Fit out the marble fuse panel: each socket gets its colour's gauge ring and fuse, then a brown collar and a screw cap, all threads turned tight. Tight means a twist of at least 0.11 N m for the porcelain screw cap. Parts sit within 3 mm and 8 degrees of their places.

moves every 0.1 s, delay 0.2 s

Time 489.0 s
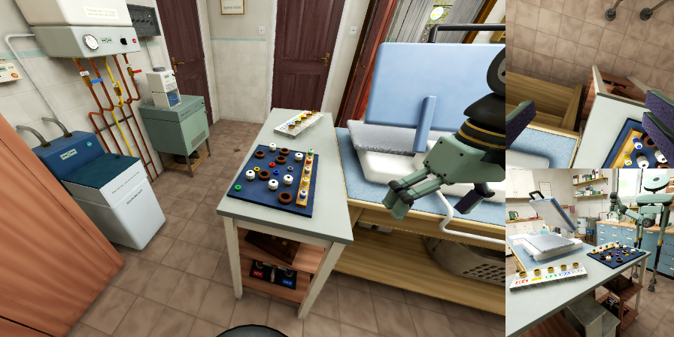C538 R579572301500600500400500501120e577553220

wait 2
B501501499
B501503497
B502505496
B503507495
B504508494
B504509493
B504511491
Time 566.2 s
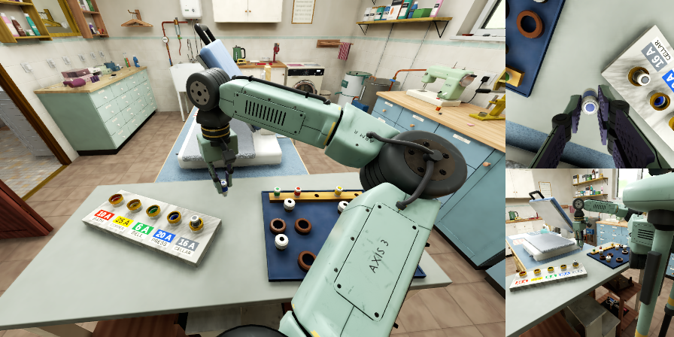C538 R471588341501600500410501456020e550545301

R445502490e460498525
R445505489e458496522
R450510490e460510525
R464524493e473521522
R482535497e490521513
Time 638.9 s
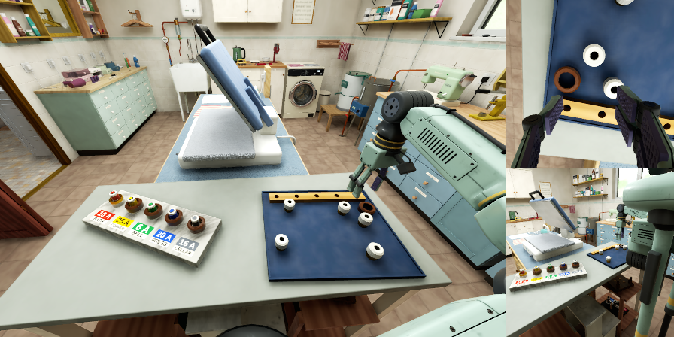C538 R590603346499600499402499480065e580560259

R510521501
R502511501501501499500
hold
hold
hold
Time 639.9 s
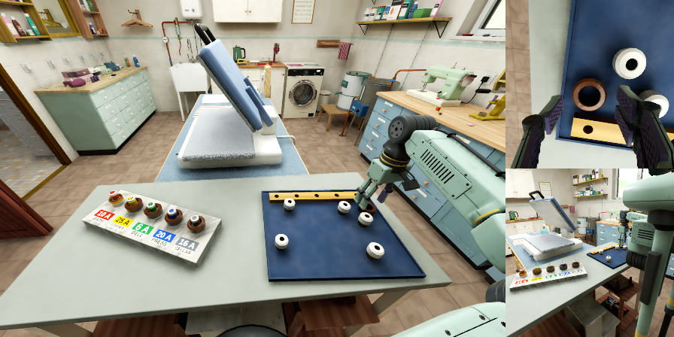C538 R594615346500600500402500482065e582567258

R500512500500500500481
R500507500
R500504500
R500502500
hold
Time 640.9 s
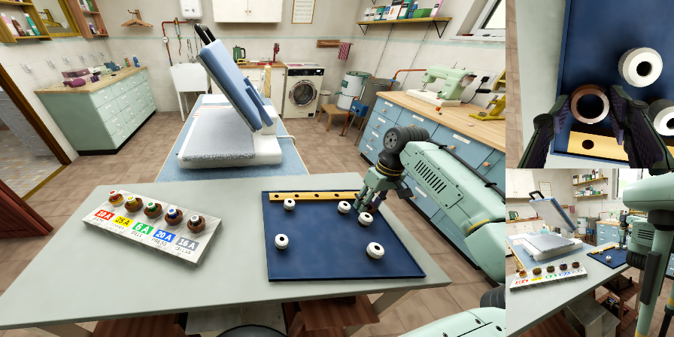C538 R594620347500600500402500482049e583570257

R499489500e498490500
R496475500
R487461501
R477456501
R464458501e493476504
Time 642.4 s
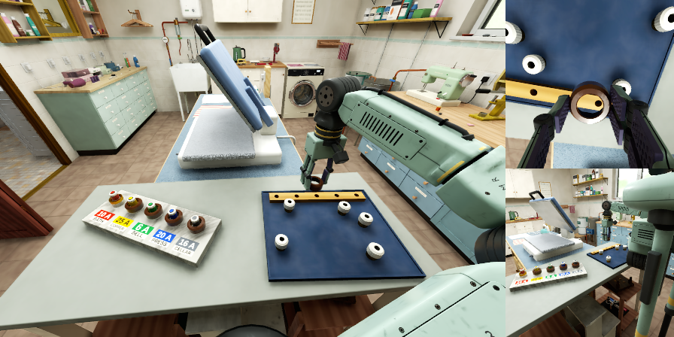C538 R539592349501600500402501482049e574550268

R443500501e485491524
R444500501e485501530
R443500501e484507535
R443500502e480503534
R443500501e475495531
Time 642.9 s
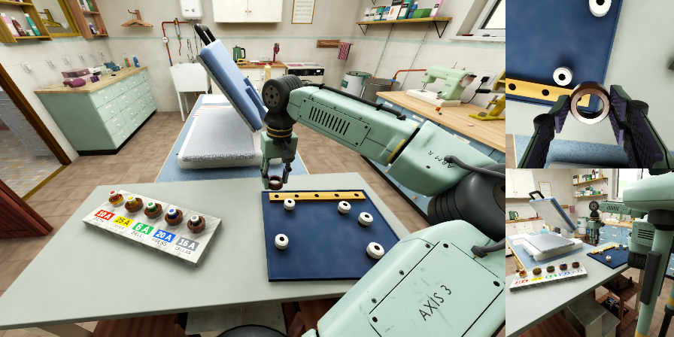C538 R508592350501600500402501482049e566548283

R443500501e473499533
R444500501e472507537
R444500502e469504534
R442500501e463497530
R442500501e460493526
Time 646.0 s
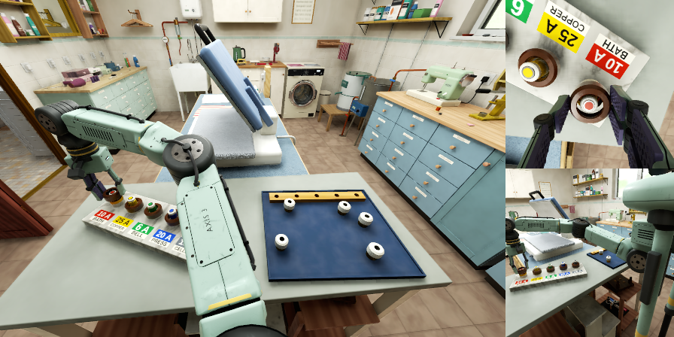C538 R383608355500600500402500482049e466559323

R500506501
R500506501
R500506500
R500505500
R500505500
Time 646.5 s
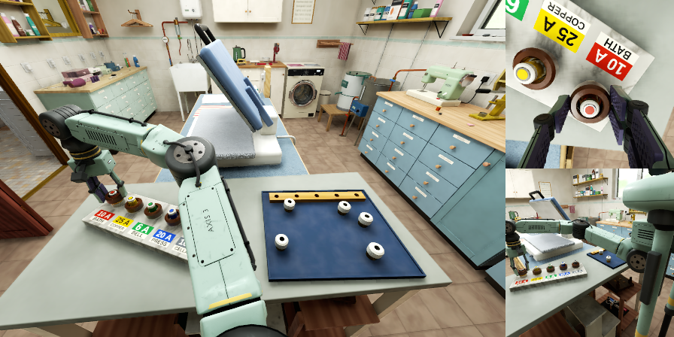C538 R383610355500600500402500482049e467560323

R500505500
R500504500
R500502500500500500510
hold
hold
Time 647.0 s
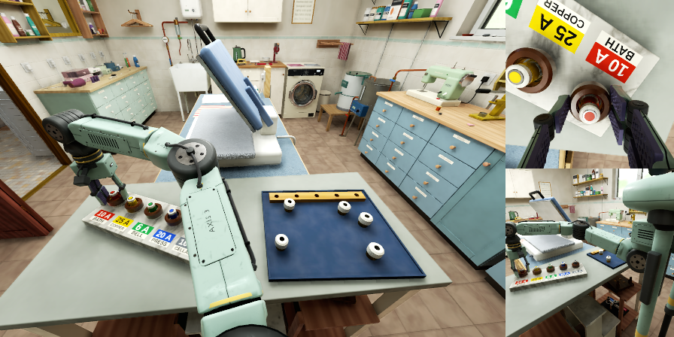C538 R383613355500600500402500482049e467562324

hold
hold
hold
R500487500
R502475499e500485495
R512466496
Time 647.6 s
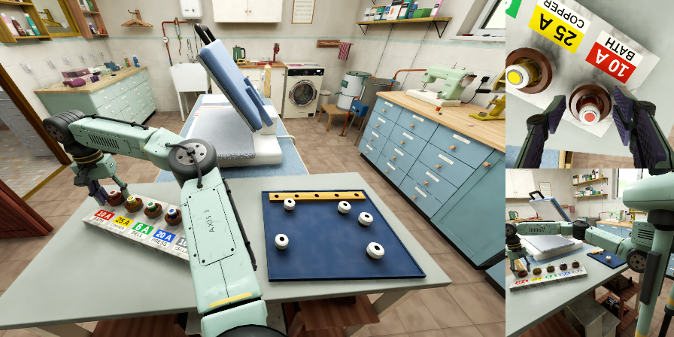C538 R383613355500600500402500482059e467561323

R526466493500499500491
R542477490500494500500
R551490486500487500500e557489508
R557498485499480500500e563493506
R557499484499476500500e561497503
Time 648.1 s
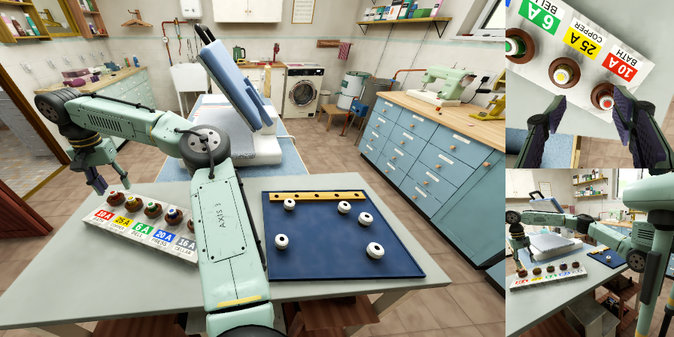C538 R399598350500600501404500474050e484552324

R557500484499474499500e559502500
R558501484499473499500e558505497
R556501485499474499500e555508494
R556500485499474499500e554510491
R556500485499474499500e553512488
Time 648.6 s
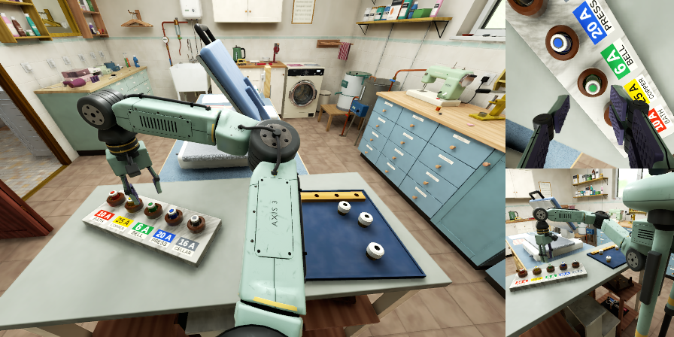C538 R425598342499600501422500437050e516553323

R557500484499474499500e553515485
R557501484499474499500e551514481
R558501484499473499500e554503471
R557500485499473500500e552501466
R557500485499474500500e549499461
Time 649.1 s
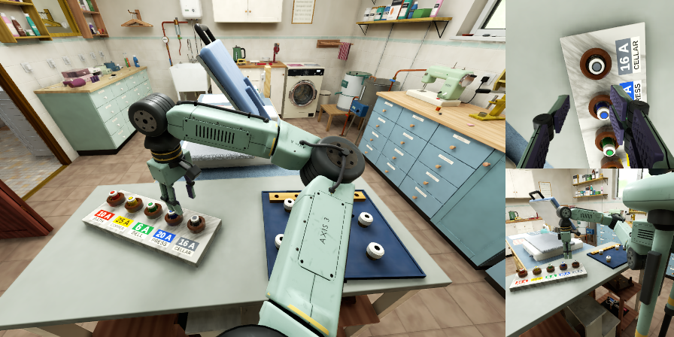C538 R458598333500600501463501407050e543558312

R558500484499474499500e548498455
R557500484500474499500e545498451
R557500484500473500500e541500447
R556501485499474500500e537502445
R557504485499474499500e533499439
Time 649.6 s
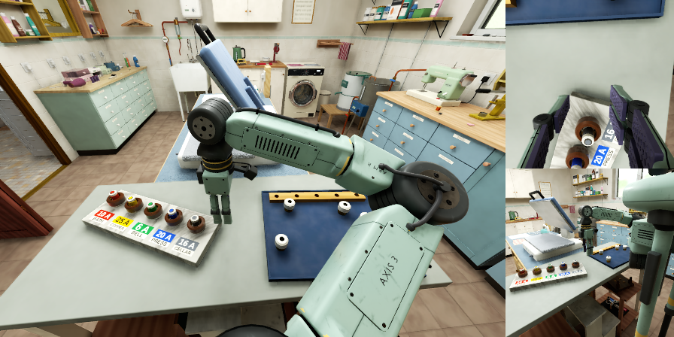C538 R484598325500600501504501400050e568558288

R554508485500474499500e527502440
R549515486500474499500e522506444
R542521489499475500500e516509452
R527523493499481499500e508503468
R512520497500488499500e504503484
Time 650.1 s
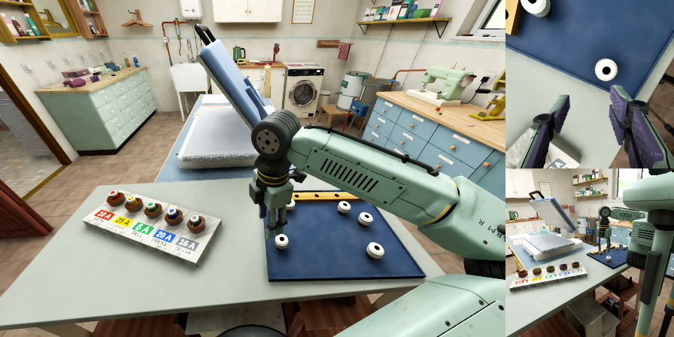C538 R513604316499600500553500415050e581561258

R503512499e501502496
R501504500500498500500e501502499
hold
hold
R500507500
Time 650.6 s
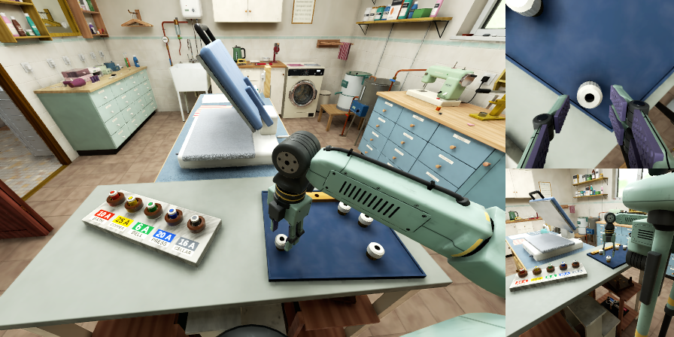C538 R517610315500600500562500422050e582562254

R500513500
R500515501
R500513500500500500479
R500509500
R500505500
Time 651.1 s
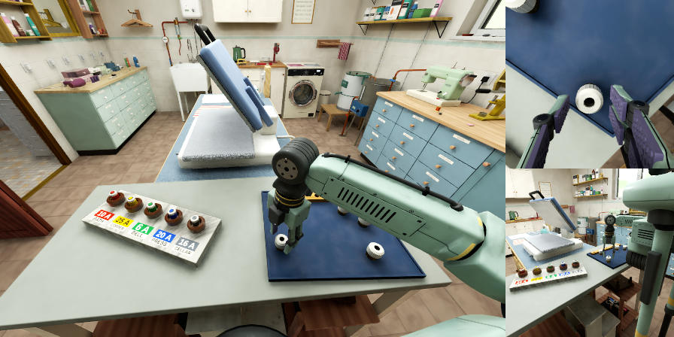C538 R517615315500600500562500422049e583565254

hold
hold
hold
hold
R500500500500500500494
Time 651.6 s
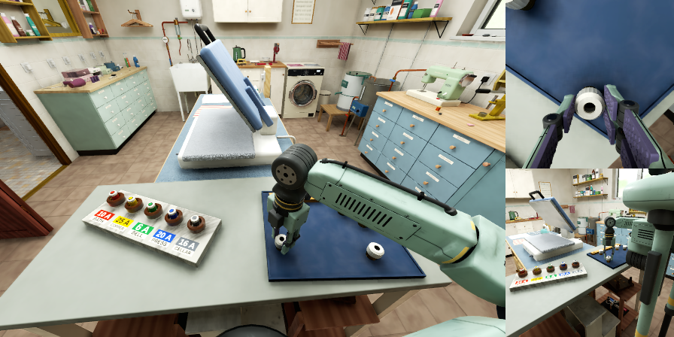C538 R517616315500600500562500422035e583566254

hold
hold
R499489500e498491499
R497476500500499500500
R490463502500489500500
R480457504500476500500e490484525
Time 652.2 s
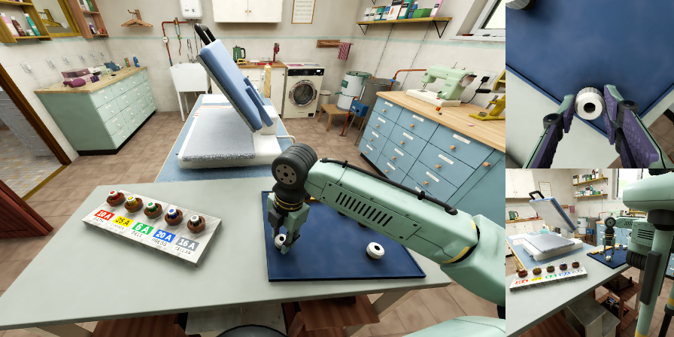C538 R516611315500600500563500422034e582563254

R467462507499464500500e486487541
R456469509500456500500e480491553
R450481510500453500500e475493556
R447489510500452500500e470485550
R446495510500452500500e467489550
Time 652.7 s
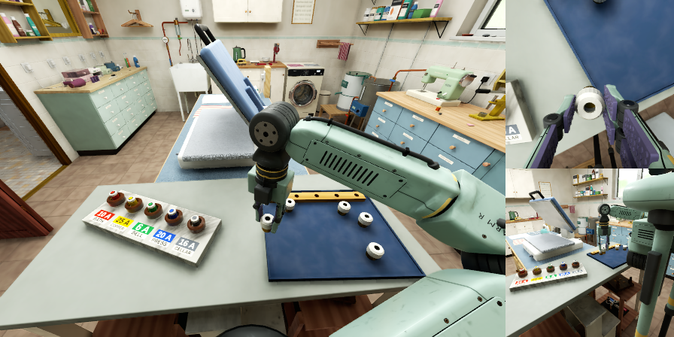C538 R498594319500600500597500476034e574557276

R444498511500451501500e463498553
R444501511500451501500e459508555
R446502511500452501500e457511550
R450504509501453501500e457513543
R457508508501455501500e462515535
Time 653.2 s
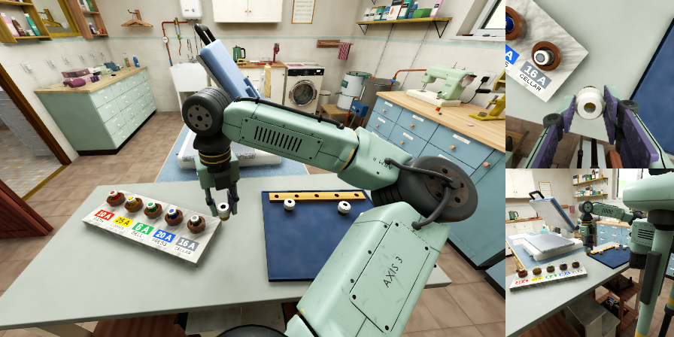C538 R473593325501600499585500552034e554556303

R471512506500466500500e474515524
R483514504500478500500
R493509502500491501500
R498503500
hold
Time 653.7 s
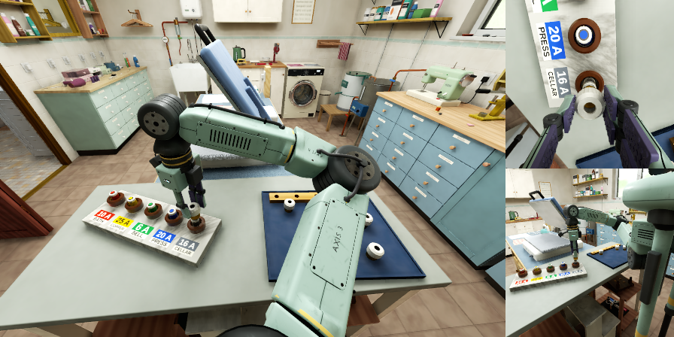C538 R456598328500600500539500592034e542563315

hold
hold
R501502500
R501504500
R500505500
R500505500
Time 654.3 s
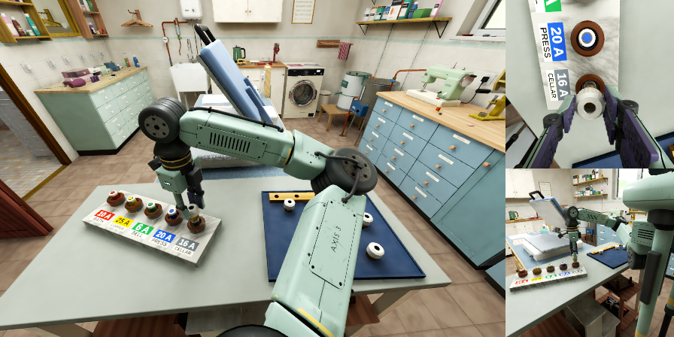C538 R456599328500600500540500592034e542563315

R500506500
R500506500
R500505500
R500505500
R500505500
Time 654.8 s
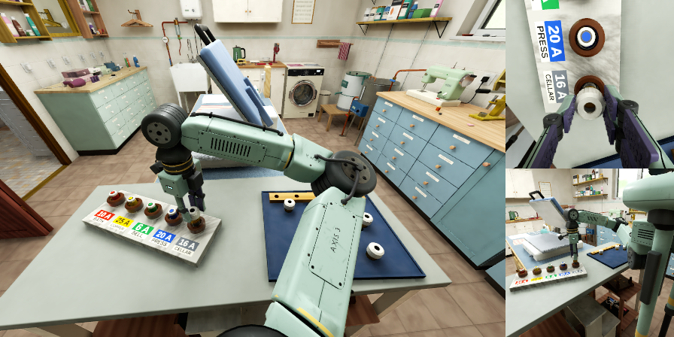C538 R456602328500600500540501592034e542565316

R500505500
R500505500
R500505500
R500505500e501499499
R500505500
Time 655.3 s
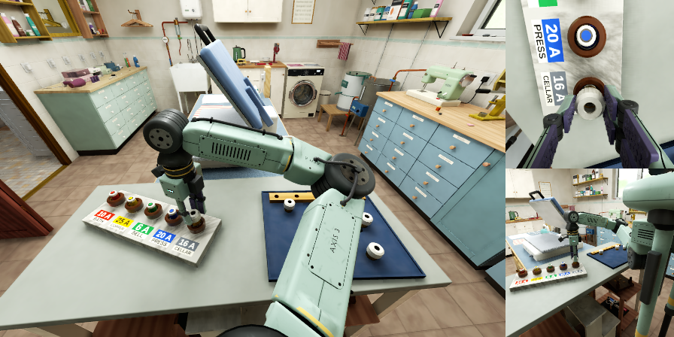C538 R456605328500600500540500592034e543567316

hold
R500500500
hold
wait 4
R501500500501522500500
R501500500501545500500e503483493
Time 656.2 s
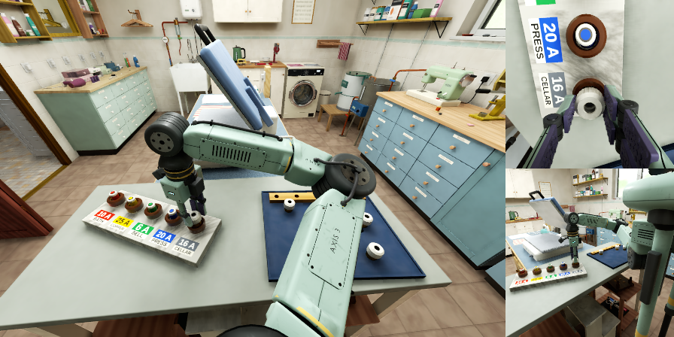C538 R456606328500600500540500592034e543566316

R501500500501555500500e504478491
R500500500500556500500e502477491
R500500500500557500500e502475490
R500500500500556500500
R501500500500556500500e500489495
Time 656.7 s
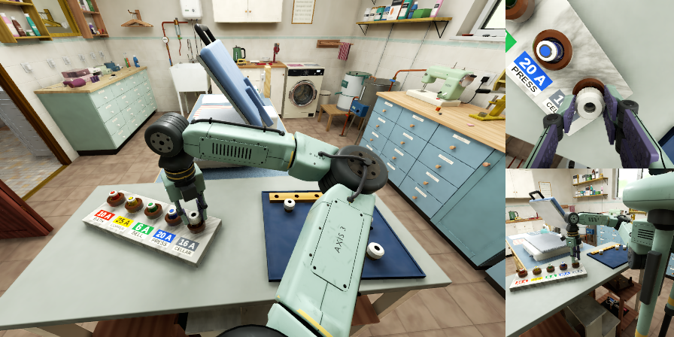C538 R456606328500600500597500524034e544556311

R500500500500556500500
R500500500500557500500e499500500
R500500500500557500500
R500500500500557500500e500502501
R500500500500557500500
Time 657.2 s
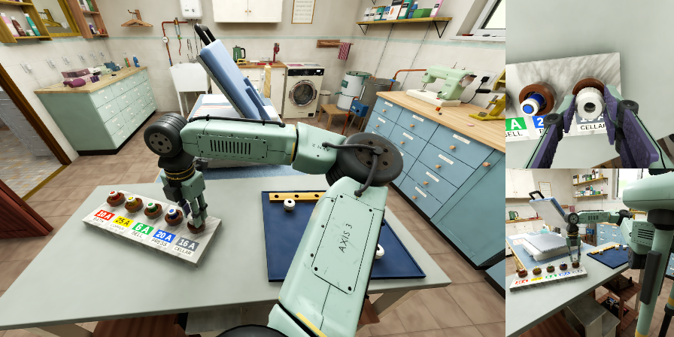C538 R456606328500600500579500438034e544552310

R500500500500556500500e500502501
R500500500500556500500e500502501
R500500500500557500500e499505503
R500500500500556500500e501498499
R500500500500555500500e501501500
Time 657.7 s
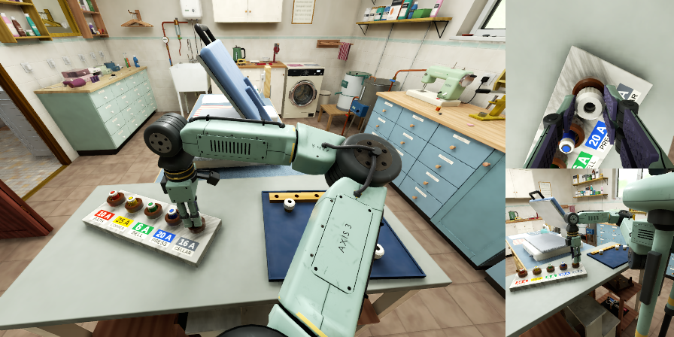C538 R456606328500600500488500401034e544553310

R500500500501557500500e501498499
R500500500500557500500e501501500
R500500500501555500500e501497498
R500500500501555500500e501500500
R500500500501556500500e501504502
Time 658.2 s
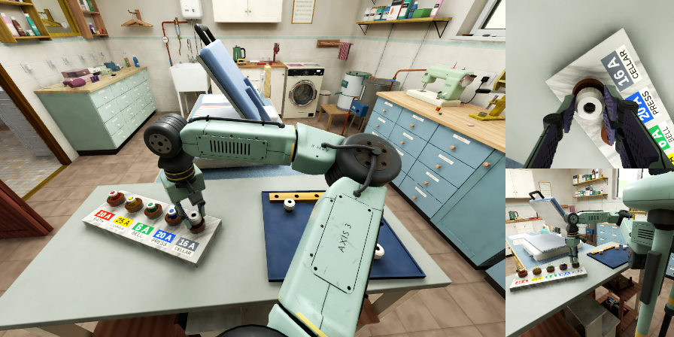C538 R456606328500600500409500458034e544552310

R500500500501556500500e499501501
R500500500501557500500e501501500
R500500500501556500500e501497498
R501500500501555500500
R501500500501556501500e501496497
